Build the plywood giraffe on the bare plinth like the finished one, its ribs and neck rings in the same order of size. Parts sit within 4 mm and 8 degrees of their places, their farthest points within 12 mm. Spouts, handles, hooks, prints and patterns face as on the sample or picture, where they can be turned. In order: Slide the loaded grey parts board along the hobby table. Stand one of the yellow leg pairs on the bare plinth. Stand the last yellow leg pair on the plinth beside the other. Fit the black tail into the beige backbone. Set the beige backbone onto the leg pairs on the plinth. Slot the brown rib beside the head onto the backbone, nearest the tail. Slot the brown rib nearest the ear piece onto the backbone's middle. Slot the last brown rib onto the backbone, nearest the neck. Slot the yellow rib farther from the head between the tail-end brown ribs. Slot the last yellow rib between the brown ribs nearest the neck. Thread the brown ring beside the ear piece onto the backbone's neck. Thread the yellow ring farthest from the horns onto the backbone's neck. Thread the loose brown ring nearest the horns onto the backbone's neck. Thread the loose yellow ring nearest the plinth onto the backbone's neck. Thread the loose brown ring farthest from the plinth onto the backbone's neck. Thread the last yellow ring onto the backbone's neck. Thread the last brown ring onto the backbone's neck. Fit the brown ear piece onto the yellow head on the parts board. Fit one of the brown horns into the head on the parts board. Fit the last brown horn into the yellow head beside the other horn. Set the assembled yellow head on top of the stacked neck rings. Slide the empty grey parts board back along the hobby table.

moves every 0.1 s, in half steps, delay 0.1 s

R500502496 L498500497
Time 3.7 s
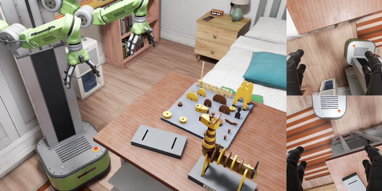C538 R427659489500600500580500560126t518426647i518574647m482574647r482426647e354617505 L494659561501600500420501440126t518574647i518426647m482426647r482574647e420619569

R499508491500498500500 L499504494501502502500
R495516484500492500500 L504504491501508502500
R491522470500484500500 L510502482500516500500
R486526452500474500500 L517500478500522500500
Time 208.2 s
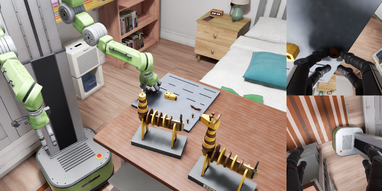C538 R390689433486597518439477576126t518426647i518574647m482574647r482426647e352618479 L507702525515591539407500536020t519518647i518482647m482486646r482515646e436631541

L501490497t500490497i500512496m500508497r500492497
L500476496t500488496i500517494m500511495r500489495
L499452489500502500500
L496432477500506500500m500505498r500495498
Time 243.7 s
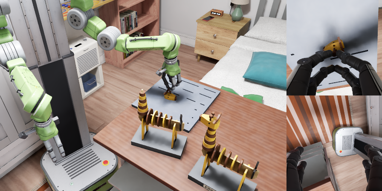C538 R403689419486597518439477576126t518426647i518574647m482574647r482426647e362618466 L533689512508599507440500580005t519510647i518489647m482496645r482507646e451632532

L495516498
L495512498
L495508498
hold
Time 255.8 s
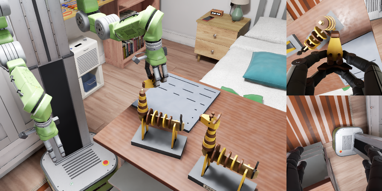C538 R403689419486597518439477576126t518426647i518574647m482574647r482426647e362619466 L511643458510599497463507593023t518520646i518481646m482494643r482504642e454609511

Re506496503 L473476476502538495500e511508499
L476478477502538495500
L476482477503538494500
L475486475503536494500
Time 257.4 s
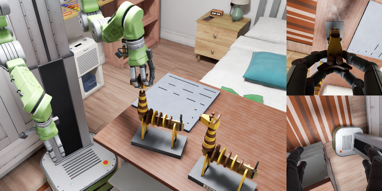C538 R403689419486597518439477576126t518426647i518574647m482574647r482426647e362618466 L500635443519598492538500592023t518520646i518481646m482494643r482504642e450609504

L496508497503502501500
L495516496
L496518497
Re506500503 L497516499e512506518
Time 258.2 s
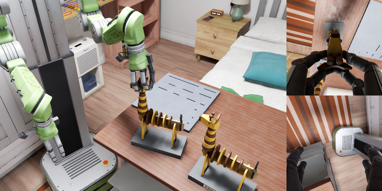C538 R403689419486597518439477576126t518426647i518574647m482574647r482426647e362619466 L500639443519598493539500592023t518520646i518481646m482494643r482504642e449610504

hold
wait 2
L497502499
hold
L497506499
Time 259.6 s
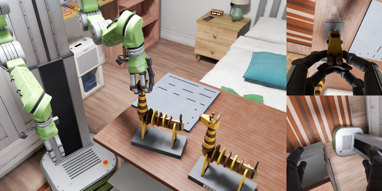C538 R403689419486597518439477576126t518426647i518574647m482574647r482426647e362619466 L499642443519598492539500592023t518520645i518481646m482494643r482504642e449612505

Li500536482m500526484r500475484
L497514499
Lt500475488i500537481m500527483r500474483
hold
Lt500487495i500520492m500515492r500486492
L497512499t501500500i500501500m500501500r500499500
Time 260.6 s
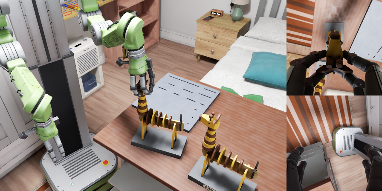C538 R403689419486597518439477576126t518426647i518574647m482574647r482426647e362619466 L500643443518598493539500592028t518522645i518478646m482492644r482506643e449613505

Lt500509501i500492501m500486502r500514502
Lt500510501i500492500m500483502r500519502
L497492499t500506501i500495500m500484502r500517502
L497480499t500501500i500499500m500490501r500511501
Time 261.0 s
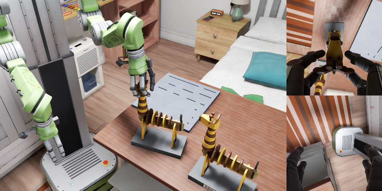C538 R403689419486597518439477576126t518426647i518574647m482574647r482426647e362619466 L499643443519598493539500592041t519529646i518472646m482482645r482517645e449613505

L497460499t500497500r500506501
L496438497
L499430498503502501500
L506438499504502503500
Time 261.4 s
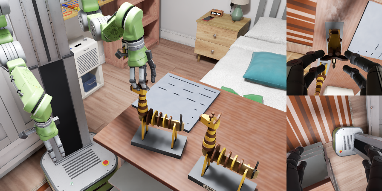C538 R403689419486597518439477576126t518426647i518574647m482574647r482426647e362619466 L500635443519598492539500592042t519529646i518471646m482472646r482528646e449607504

L524468502504502507500t500506500i500494500m500493500r500507500
L550504511508504514500t500512500i500488500m500488500r500512500
L567538526512508518500t500517500i500483500m500483500r500517500
Re506500503 L569560542512508518500t500518500i500482500m500482500r500518500e566504516
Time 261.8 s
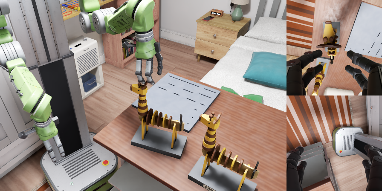C538 R403689419486597518439477576126t518426647i518574647m482574647r482426647e362619466 L505628444513599496541498591052t519534646i518467646m482467646r482534646e454598501

Re506492503 L560572558511506515500t500518500i500482500m500481500r500518500e555516529
L548572569508506514500t500517500i500482500m500481500r500518500
L533568580507506512500t500517500i500482500m500481500r500518500
L519566588509506511500t500513500i500485500m500485500r500515500
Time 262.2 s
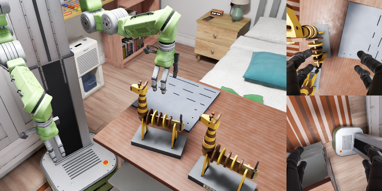C538 R403689419486597518439477576126t518426647i518574647m482574647r482426647e362618466 L520644458499600504547497588102t519560647i518441647m482441647r482558647e463600504

L510564593509504511500t500508500
L505562596507504512500t500504500m500497500
L499560597507504512500
L493558598508504510500t499500500
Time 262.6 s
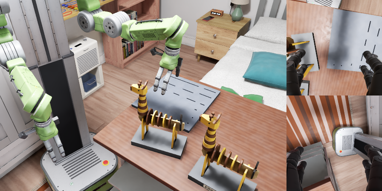C538 R403689419486597518439477576126t518426647i518574647m482574647r482426647e362618466 L523657478490599509550497586126t519571647i518429647m482429647r482571647e464607513

L486556597508504510500t500499500
L479554599509504511500
L475554599507504512500
L471552596506504510500
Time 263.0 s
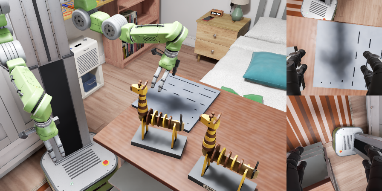C538 R403689419486597518439477576126t518426647i518574647m482574647r482426647e362618466 L520669499482597514553497585125t518570647i518429647m482429647r482571647e460614523

L464554596508504510500
L459552594508504510500
L454552590506504510500
L449550588506504510500
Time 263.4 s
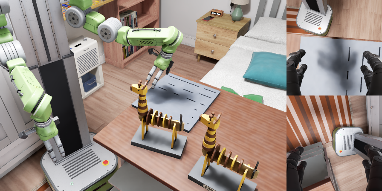C538 R403689419486597518439477576126t518426647i518574647m482574647r482426647e362618466 L513680520475595518556498583125t518570647i518429647m482429647r482571647e453621531

L444550584506504510500
L442548573505504509500
L449546556506504506500
L460546539505502504500
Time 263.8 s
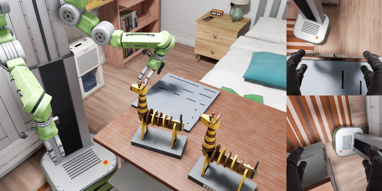C538 R403689419486597518439477576126t518426647i518574647m482574647r482426647e362618466 L502691538469593522558500581125t519570647i518429647m482429647r482571647e443628537

L473540522
L487528510501500502500
L494516501
hold
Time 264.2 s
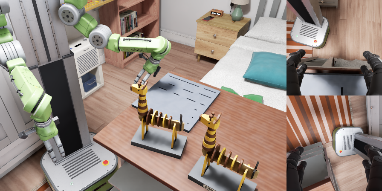C538 R403689419486597518439477576126t518426647i518574647m482574647r482426647e362618466 L498698542467592523558500581125t518570647i518429647m482429647r482571647e439633539

hold
hold
L498520497
L503540494502502499500
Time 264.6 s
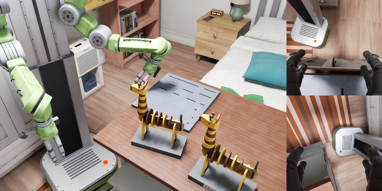C538 R403689419486597518439477576126t518426647i518574647m482574647r482426647e362618466 L498699542467592523558500581125t519570647i518429647m482429647r482571647e439633539

L508538489
L513524486500500500500
L516510484499500498500
L519502480497500495500
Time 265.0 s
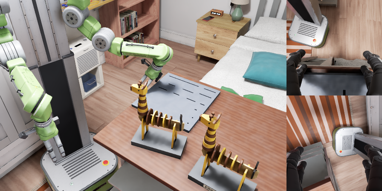C538 R403689419486597518439477576126t518426647i518574647m482574647r482426647e362618466 L501706540467591524559500581125t519570647i518429647m482429647r482571647e442636538

L525500475492500490500
L535500469491500489500
L542500465490500487500
L548500462489500485500
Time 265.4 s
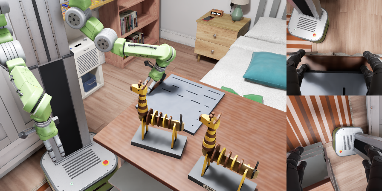C538 R403689419486597518439477576126t518426647i518574647m482574647r482426647e362618466 L508707535472594520559500581125t519570647i518429647m482429647r482571647e446636537

L549500461489500484500
L550500458489500484500
L548500459489500484500
L547500460489500484500r500500499
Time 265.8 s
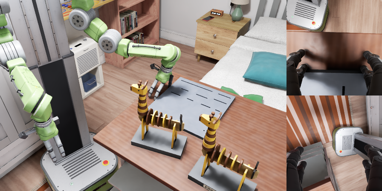C538 R403689419486597518439477576126t518426647i518574647m482574647r482426647e362618466 L520707527483598513559500581125t519570647i518429647m482429647r482570647e451637535

L548500462489500484500
L549500461489500484500
L544500464489500485500
L537500468490498487500r500501500
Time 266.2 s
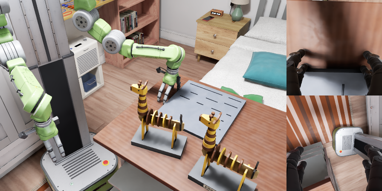C538 R403689419486597518439477576126t518426647i518574647m482574647r482426647e362618466 L531708519494600505559500581125t519570647i518429647m482430647r482570646e456637533

L524500477492500490500
L513500486496500493500
L503500494
Lr500501500
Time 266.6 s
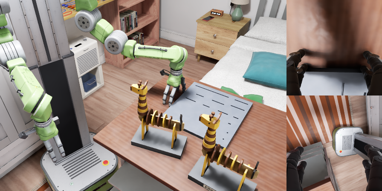C538 R403689419486597518439477576126t518426647i518574647m482574647r482426647e362618466 L537708514499600501559500581125t519570647i518429647m482430647r482570646e459637532

hold
hold
L489492504m500500499
L480484509
L467472519
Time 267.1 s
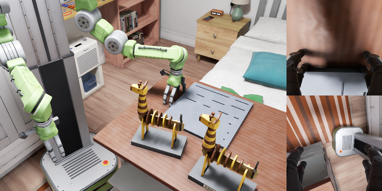C538 R403689419486597518439477576126t518426647i518574647m482574647r482426647e362618466 L537707515500600500559500581125t519570647i518429647m482430647r482571646e459637532

L457460526m500499500
L451452532500500500500r500499500
L450446533
L454444528
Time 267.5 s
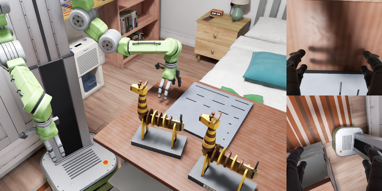C538 R403689419486597518439477576126t518426647i518574647m482574647r482426647e362618466 L530699520501600500559500581125t519570647i518429647m482429646r482571646e450637535

L460444522
L470452517
L481460511r500501500
L487472505
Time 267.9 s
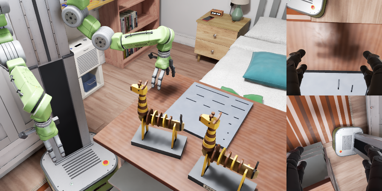C538 R403689419486597518439477576126t518426647i518574647m482574647r482426647e362618466 L522688525501600500559500581125t519570647i518429647m482429646r482570647e442634538

L491482500
hold
L495498498
hold
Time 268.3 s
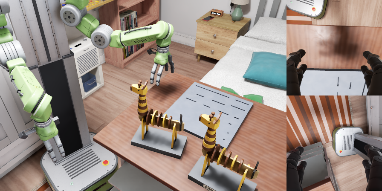C538 R403689419486597518439477576126t518426647i518574647m482574647r482426647e362618466 L521683526500600500559500581125t519570647i518429647m482429646r482571646e442632538

hold
hold
hold
hold
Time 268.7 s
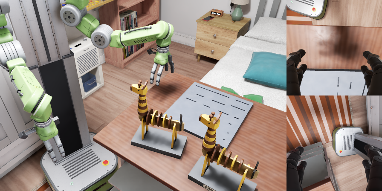C538 R403689419486597518439477576126t518426647i518574647m482574647r482426647e362618466 L521683526500600500559500581125t519570647i518429647m482429646r482571646e442632538

hold
hold
hold
hold
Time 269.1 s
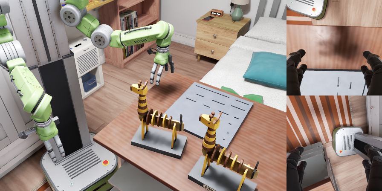C538 R403689419486597518439477576126t518426647i518574647m482574647r482426647e362618466 L521683526500600500559500581125t519570647i518429647m482429646r482571646e442632538

done
